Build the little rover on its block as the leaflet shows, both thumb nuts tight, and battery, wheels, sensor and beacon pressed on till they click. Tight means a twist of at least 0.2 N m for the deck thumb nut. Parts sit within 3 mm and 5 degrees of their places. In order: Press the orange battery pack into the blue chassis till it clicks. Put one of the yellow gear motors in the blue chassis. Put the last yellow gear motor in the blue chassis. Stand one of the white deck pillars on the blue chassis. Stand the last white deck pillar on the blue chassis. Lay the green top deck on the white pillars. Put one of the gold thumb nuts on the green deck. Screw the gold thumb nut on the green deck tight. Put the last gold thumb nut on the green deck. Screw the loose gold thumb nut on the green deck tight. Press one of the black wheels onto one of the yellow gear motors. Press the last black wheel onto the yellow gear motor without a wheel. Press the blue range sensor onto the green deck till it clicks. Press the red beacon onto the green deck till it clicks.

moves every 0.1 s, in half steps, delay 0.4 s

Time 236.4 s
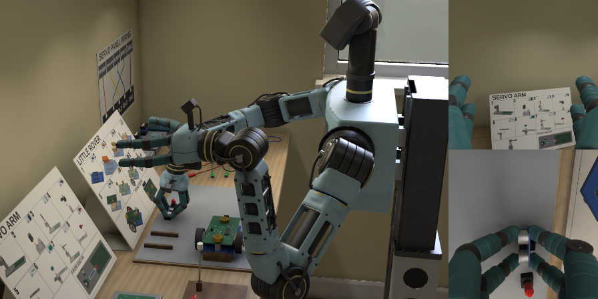C522 R461737717488599502402488516005t519490630i519511631m481511630r481490630e539668744 L460624569407507537537497593111t519566631i519434631m481434631r481566631e530694553

R499492498499500496500i500462471r500537473
R506494498504500519500
R514494500505500535500
R516494498504500534500
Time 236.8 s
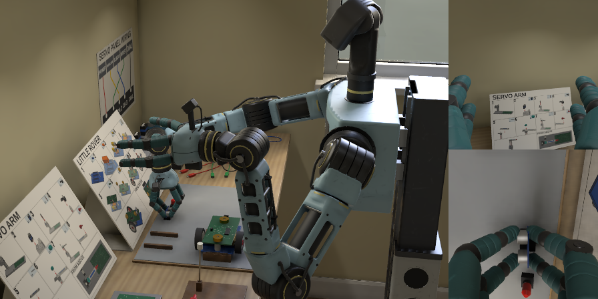C522 R460737717517599497403517515005t519489630i519511630m481511630r481489630e526665724 L460624569407507537537497593111t519566631i519434631m481434631r481566631e530694553

R513494498503500522500
hold
hold
hold
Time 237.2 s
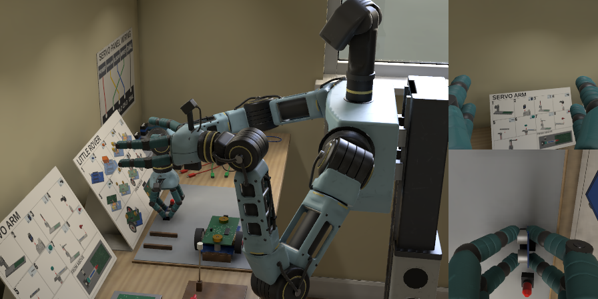C522 R460737717503600499401503515005t519489630i519511630m481511630r481489630e532667735 L460624569407507537537497593111t519566631i519434631m481434631r481566631e530694553

hold
R510496500502500520500e524496534
R513498498505500538500
R513496498505500538500
hold
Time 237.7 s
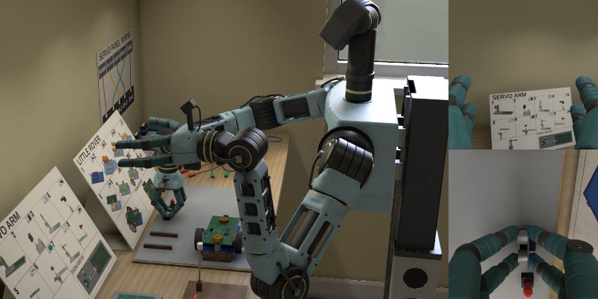C522 R460737717499600500401499515005t519489630i519511630m481511630r481489630e534667738 L459624569407507537537497593111t519566631i519434631m481434631r481566631e530694553

R503494500499500496500
R496494501496500473500
R491492501493500459500m500462471r500537472
R488492501492500454500
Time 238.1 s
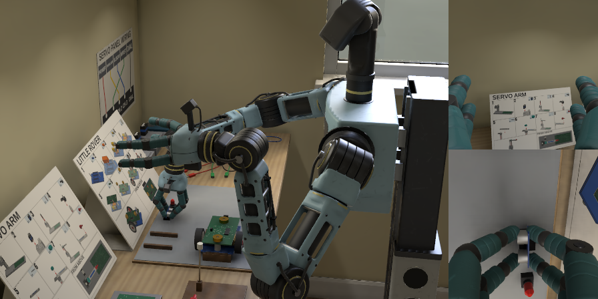C522 R461737716485599502402485515005t519489630i519511630m481511630r481489630e539667744 L460624569407507537537497593111t519566631i519434631m481434631r481566631e529694553

R487492502491500452500
R491492501494500460500
hold
R500494500502500499500
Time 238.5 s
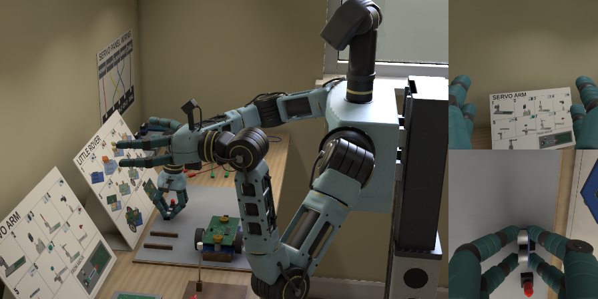C522 R460737717497600500401497515005t519489630i519511630m481511630r481489630e533666737 L460624569407507537537497593111t519566631i519434631m481434631r481566631e529694553

R504494499505500521500
R512496499506500537500t500526485i500462471m500462471r500538471
R517496500508500546500
R517498500507500549500
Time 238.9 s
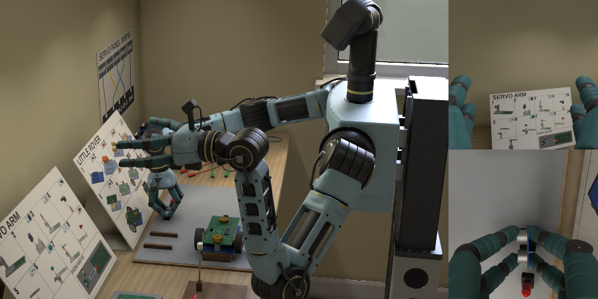C522 R459737717518598496403518515005t519489630i519510630m481511630r481489630e525665723 L460624569407507537537497593111t519566631i519434631m481434631r481566631e529694553

R519498499506500547500e567502582
R516498499504500534500
R512496499
R503496500497500492500
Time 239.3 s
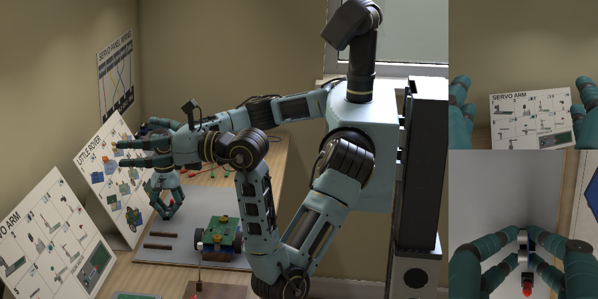C522 R460737717499600500401499515005t519489630i519511630m481511630r481489630e535667739 L460624569407507537537497593111t519566631i519434631m481434631r481566631e529694553

R498494501495500472500
R494494502493500459500
R491494501494500453500
R487496502493500451500
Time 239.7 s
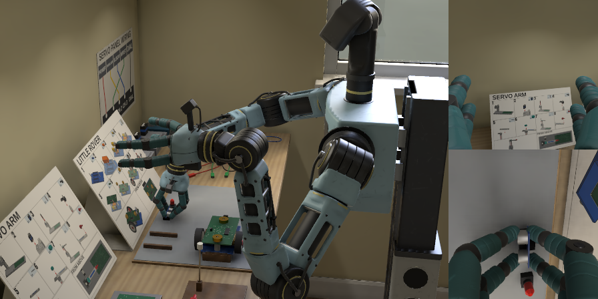C522 R461737716482598503403481515005t519489630i519511630m481511630r481489630e540667745 L460624569407507537537497593111t519566631i519434631m481434631r481566631e529694553

R490496500494500460500
R497494500
R503496500502500499500
R508498501505500521500
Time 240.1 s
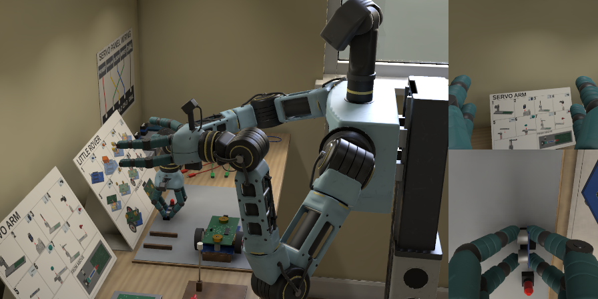C522 R460737717500600499401500515005t519489630i519511630m481511630r481489630e533666737 L460624569407507537537497593111t519566631i519434631m481434631r481566631e529694553

R516500501505500535500
R516500501504500534500
R512500499
hold
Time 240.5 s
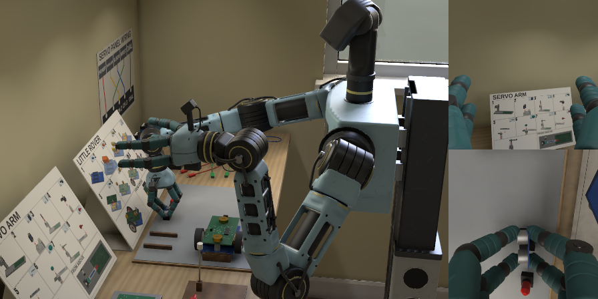C522 R459736717516599497403517515005t519489630i519511630m481511630r481489630e526665726 L459625569407507537537497593111t519566631i519434631m481434631r481566631e529694553

R504500499500500503500
hold
hold
hold
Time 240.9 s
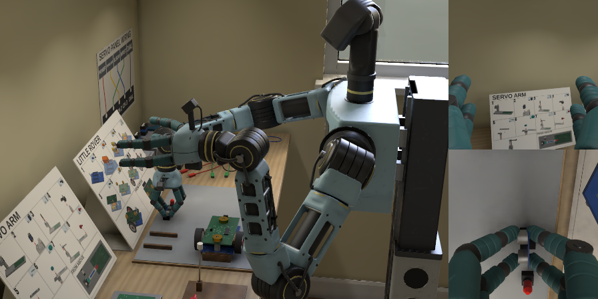C522 R460736717501600500401501515005t519489630i519511630m481511630r481489630e532666737 L460624569407507537537497593111t519566631i519434631m481434631r481566631e529694553

R508474497500496500500
R515452494500488500500e504476519
R536442482500466500500
R558452471500444500500
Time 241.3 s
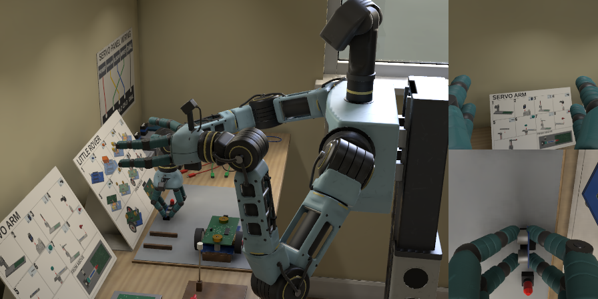C522 R460736717499600500401499515005t519489630i519511630m481511630r481489630e533666738 L460624569407507537537497593111t519566631i519434631m481434631r481566631e529694553

R574464463500426500500
R579472459500416500500
R582474457500414497500
R581474455500412497500
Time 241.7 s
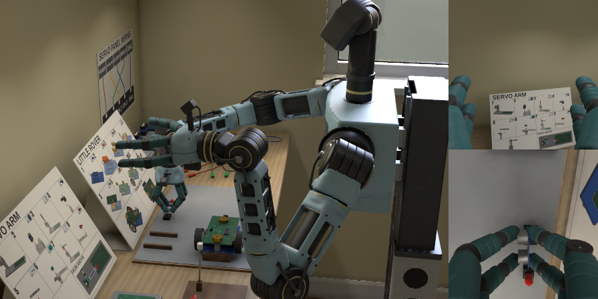C522 R463730715499600500400499505005t519489630i519511630m481511630r481489630e536663743 L460624569407507537537497593111t519566631i519434631m481434631r481566631e529694553

R583472454500412497500e523484526
R583472454499412498500
R584472456499414498500
R582474457500414497500
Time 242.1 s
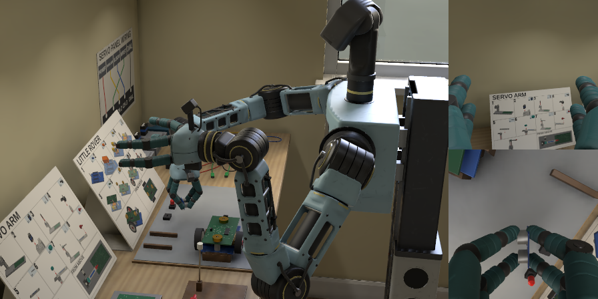C522 R475725708498600500408499461005t519489630i519511630m481511630r481489630e542661749 L460624569407507537537497593111t519566631i519434631m481434631r481566631e529694553

R581474458500414497500
R576476459500418497500
R562480466499434498500
R546486475500452500500
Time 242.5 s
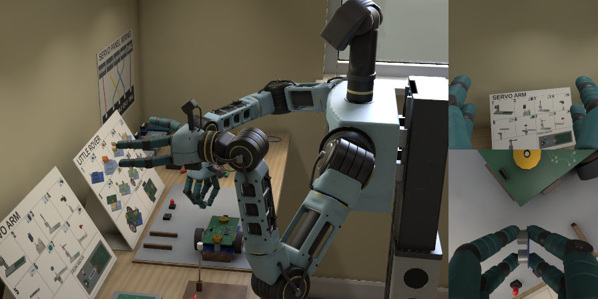C522 R488721701498600500437499422005t519489630i519511630m481511630r481489630e546659754 L460624569407507537537497593111t519566631i519434631m481434631r481566631e529694553

R527492486500472500500
R515496494
hold
R503498500499498498500
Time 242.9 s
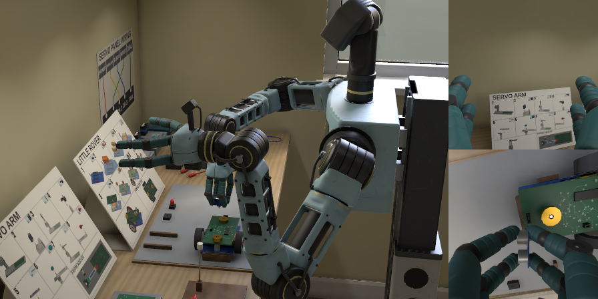C522 R499718695499600500471500404005t519489630i519511630m481511630r481489630e548658755 L460624569407507537537497593111t519566631i519434631m481434631r481566631e529694553

hold
hold
hold
R503512500
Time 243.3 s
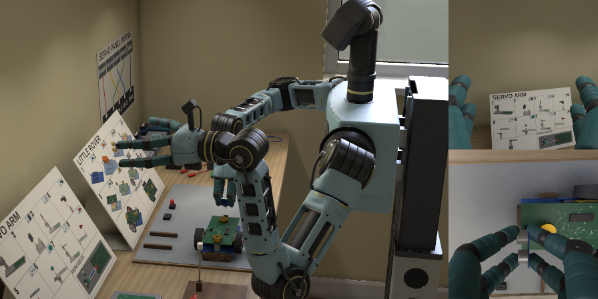C522 R502717694499600500483500401005t519489630i519511630m481511630r481489630e548658755 L460624569407507537537497593111t519566631i519434631m481434631r481566631e529694553

R503522500
R503530500
R503526500
R503522500
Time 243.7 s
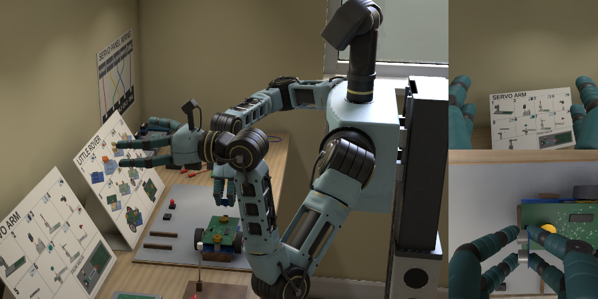C522 R502717694499600499484499401005t519489630i519511630m481511630r481489630e548658755 L460624569407507537537497593111t519566631i519434631m481434631r481566631e529694553

R502516499
R502512499
Re496496498
hold
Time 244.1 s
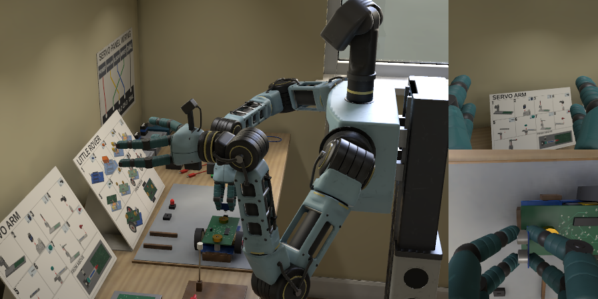C522 R502721694500600500484499401005t519489630i519511630m481511630r481489630e548659755 L460624569407507537537497593111t519566631i519434631m481434631r481566631e529694553

hold
hold
hold
hold
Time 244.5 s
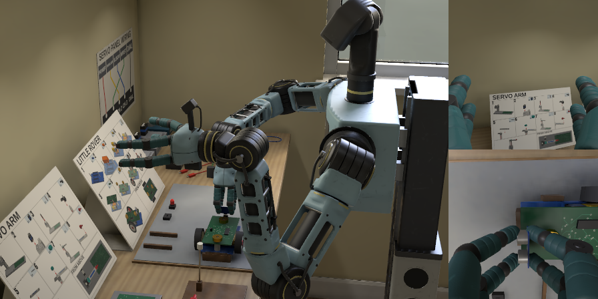C522 R502723694500600500484499401005t519489630i519511630m481511630r481489630e548660755 L460624569407507537537497593111t519566631i519434631m481434631r481566631e529694553

hold
R502498499
hold
hold
R502504499
R502508499
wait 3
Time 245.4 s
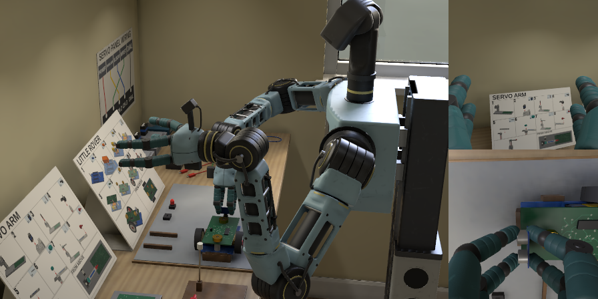C522 R502723694499600500484499401005t519489630i519511630m481511630r481489630e548660755 L460624569407507537537497593111t519566631i519434631m481434631r481566631e529694553

R502500499
hold
hold
hold
Rt500522489i500466476m500466476r500534477
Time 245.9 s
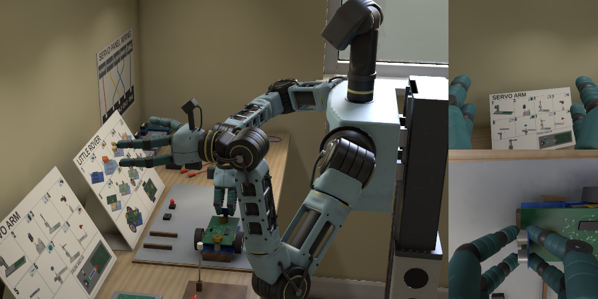C522 R502724694499600499484499401005t519489630i519511630m481511630r481489630e548660755 L460624569407507537537497593111t519566631i519434631m481434631r481566631e529694553

Rt500509496i500484492m500484492r500516492
Rt500499500i500501500m500501500r500499500
Rt500497500i500503500m500503500r500497500
Rt500496500i500505500m500505500r500496500
Rt500494500i500507500m500507500r500494500
Rt500494500r500493500
R501498502t500496501r500496501
hold
R501482502
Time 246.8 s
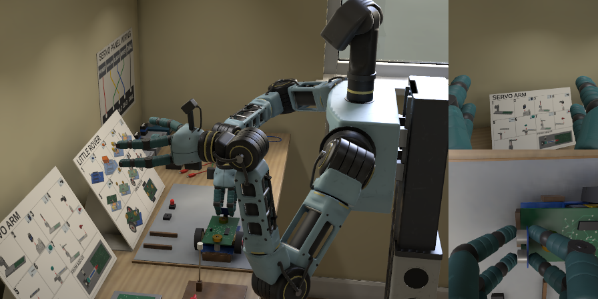C522 R502724693499600499484499401012t519485630i519514630m481514630r481486631e548660755 L460624569407507537537497593111t519566631i519434631m481434631r481566631e529694553

R502460499i500501500m500501500r500499500
R495440503
R486430512501500502500
R464452535502500503500
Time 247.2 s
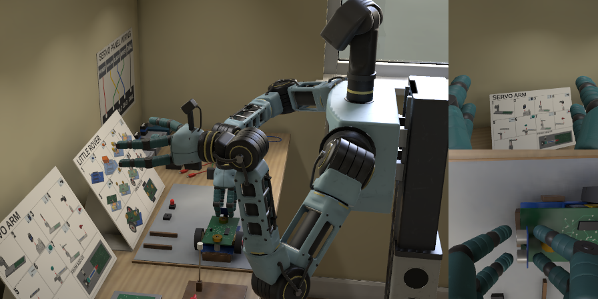C522 R502724693499600499484499401023t519480631i519519631m481519631r481480631e548660755 L460624569407507537537497593111t519566631i519434631m481434631r481566631e529694553

R438484561502500506500
R415516581501500509500
R402532593502500510500
R398538598504500512500
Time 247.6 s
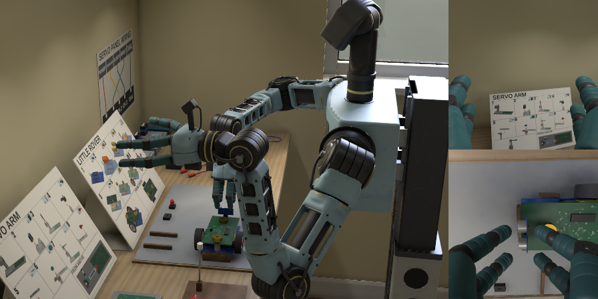C522 R501715694499600500484499401024t519480631i519520631m481520631r481479631e548656756 L460624569407507537537497593111t519566631i519434631m481434631r481566631e529694553

R396542600503500515500e489506491
R396542600503500515500e482506485
R396542600503500515500
R402540593505500514500
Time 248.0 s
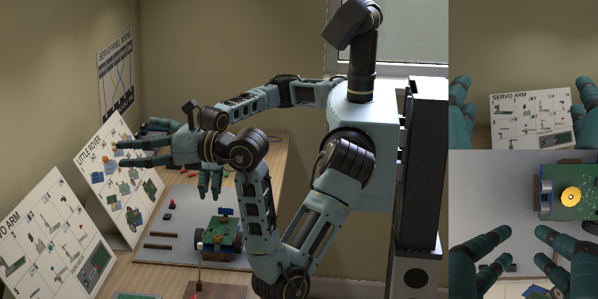C522 R487716707495600500484499401024t519480631i519520631m481520631r481479631e548657756 L460624569407507537537497593111t519566631i519434631m481434631r481566631e529694553

R412538586505500514500
R431530568
R451520549502500510500
R472510527
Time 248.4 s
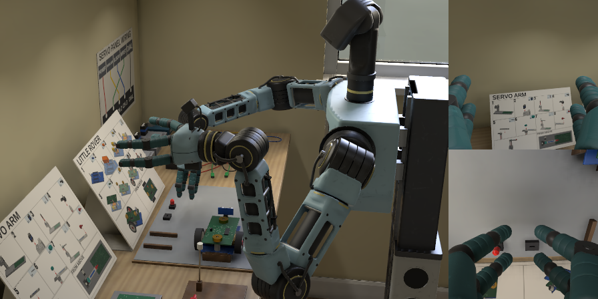C522 R472722721490599501484499401024t519480631i519520631m481520631r481479631e546657754 L460624569407507537537497593111t519566631i519434631m481434631r481566631e530694553

R488504514
R496502505
hold
hold
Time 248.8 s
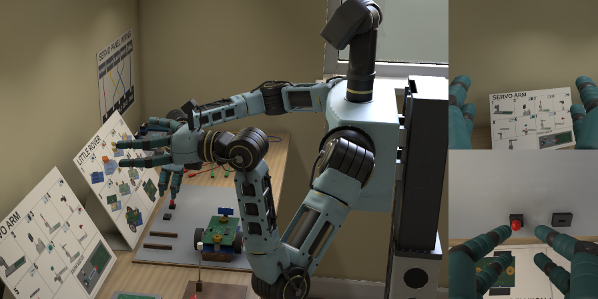C522 R459728733485599502484500401024t519480631i519520631m481520631r481479631e541660749 L460624569407507537537497593111t519566631i519434631m481434631r481566631e530694553

hold
R503516500
R503532500
R503542500
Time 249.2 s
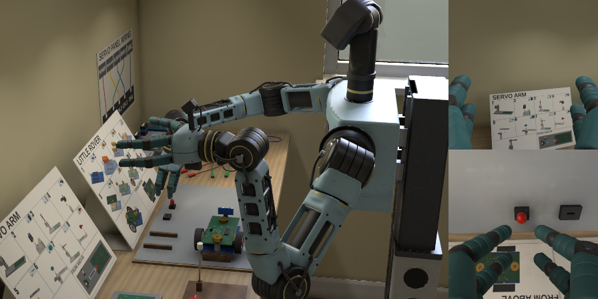C522 R457728734483598503484500401024t519480631i519520631m481520631r481479631e540660749 L460624569407507537537497593111t519566631i519434631m481434631r481566631e530694553

R501542502500498500500
R503530500
hold
R503504500500500500500
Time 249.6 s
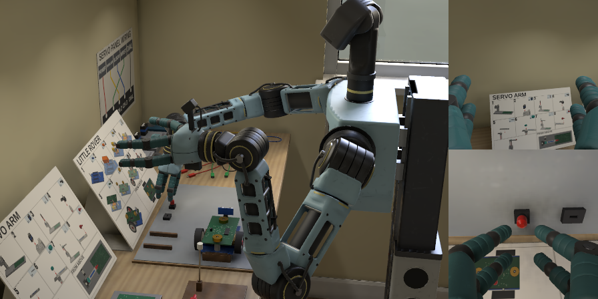C522 R457732735483598503484500401024t519480631i519520631m481520631r481479631e540662748 L460624569407507537537497593111t519566631i519434631m481434631r481566631e530694553

Rt500505500i500496501m500496501r500505500
R503498500
Rt500505500i500496500m500496500r500505500
Rt500505500i500494500m500495500r500505500
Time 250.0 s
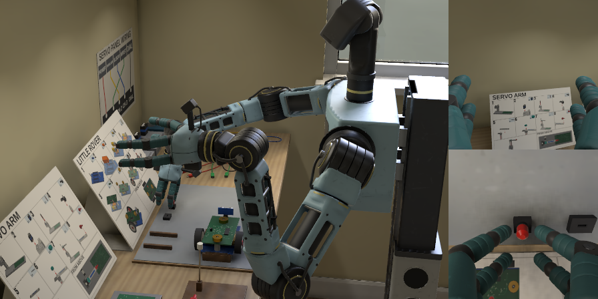C522 R457736735483598503485500401024t519480631i519520631m481520631r481479631e540663747 L460624569407507537537497593111t519566631i519434631m481434631r481566631e530694553

Rt500505500i500494500m500494500r500505500
Rt500505500r500505500
Rt500500499m500495500r500505500
Ri500499499m500494500r500505500
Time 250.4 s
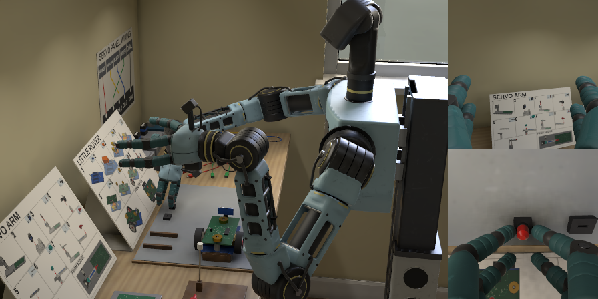C522 R457736735483599503485500401014t519485631i519516631m481516631r481484631e540663747 L460624569407507537537497593111t519566631i519434631m481434631r481566631e530694553

Rt500500499m500494500r500505500
Rm500494500r500505500
Rt500506498i500489496m500491496r500509496
Rt500519491i500470484m500474483r500526483
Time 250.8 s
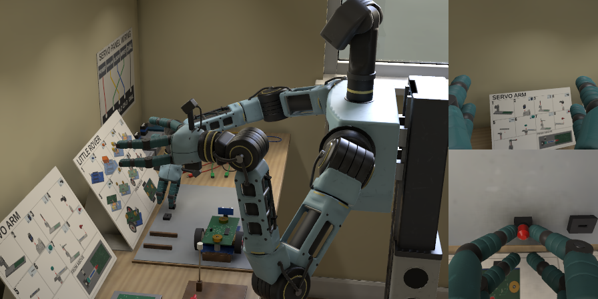C522 R457736735483599503485500401010t519487631i519513632m481511631r481489631e540663747 L460624569407507537537497593111t519566631i519434631m481434631r481566631e530694553

Rt500529482i500458468m500462466r500539467
Rt500531479i500456462m500460461r500541462
Ri500456462
Rt500526485i500460470m500465470r500536470
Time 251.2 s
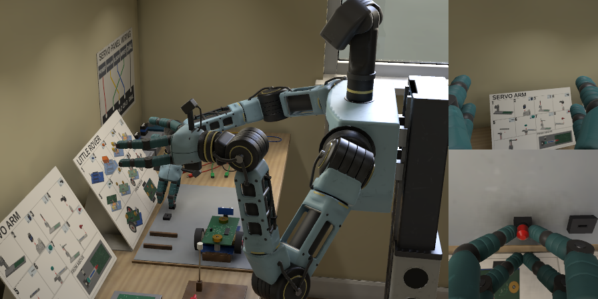C522 R457736735483599503485500401007t519488631i519511631m481505631r481494631e540663747 L460624569407507537537497593111t519566631i519434631m481434631r481566631e530694553

Rt500520489i500466478m500471478r500530478
R504496499t500515494i500474486m500478486r500522486
Rt500514494i500476487m500480487r500521487
R506496501
Rt500516492i500473485m500477485r500523485
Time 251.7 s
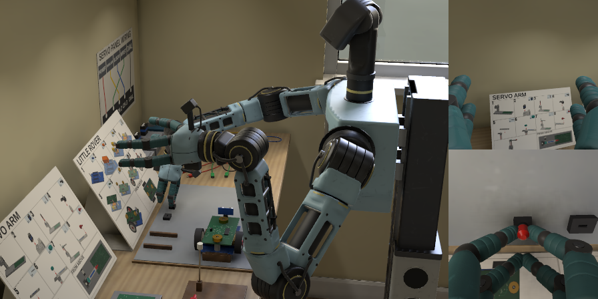C522 R457737735483598503485500401006t519489630i519511631m481504630r481495630e540663747 L460624569407507537537497593111t519566631i519434631m481434631r481566631e530694553

Rt500520490i500469481m500473481r500527481
Rt500523488i500465477m500469477r500531477
Rt500525485i500461472m500465472r500535472
R506494501502500503500t500529481i500457464m500461465r500539465
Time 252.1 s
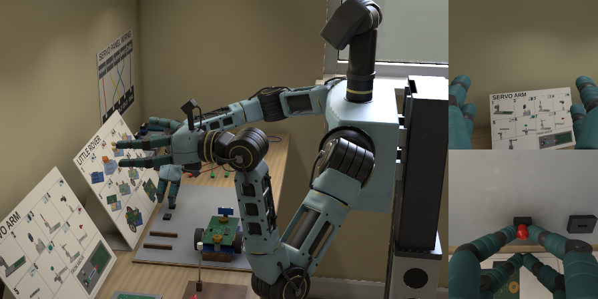C522 R457736735483598503485500401007t519488630i519511631m481505630r481495630e540663747 L460624569407507537537497593111t519566631i519434631m481434631r481566631e530694553

R507488500502500510500t500530480i500455462m500460462r500540463
R512486499504500519500
R513486498503500522500
R513486498502500520500
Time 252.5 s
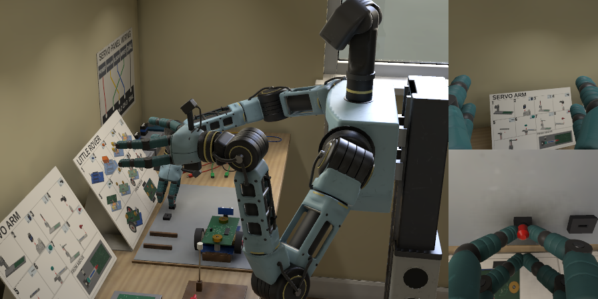C522 R457736735483598503485500401006t519489630i519511631m481505630r481495630e540663747 L460624569407507537537497593111t519566631i519434631m481434631r481566631e530694553

hold
R500492497500500493500
R488498501496500466500
R478500501492500447500
